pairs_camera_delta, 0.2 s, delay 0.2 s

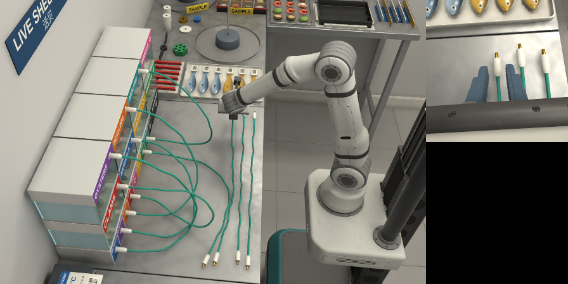R 78 -121 1654, 4 5 100, 100 5 -4, 24. Base. Camera 1181, 1 -68 -73

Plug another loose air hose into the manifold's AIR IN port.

position x=+1 y=+3 z=+23 rotation rx=-2.6 ry=+0.5 rz=+0.6
